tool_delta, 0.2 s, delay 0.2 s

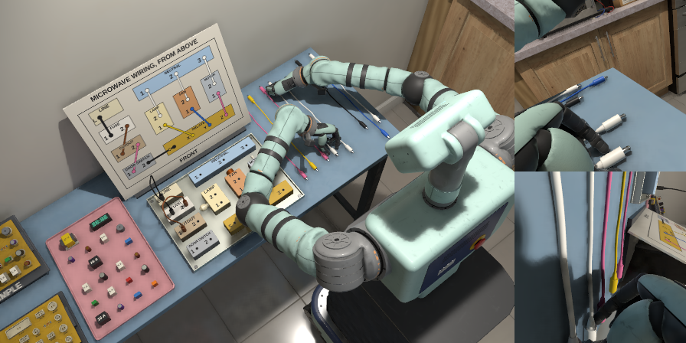R -29 1279 1007, -44 65 62, -81 0 -58, 11, tips 12 22 105, 13 56 105, 5 37 62. L 148 1276 757, 25 91 -34, -81 0 -58, 11, tips 13 -23 105, 13 -56 106, 5 -37 62. Base. Camera 1289, -6 88 47, 100 6 0

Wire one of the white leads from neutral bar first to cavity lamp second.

R502498501500500500499t501502499i500499500m500500500 L499500501500500500501t499501500i500500500m500500500 B500500500
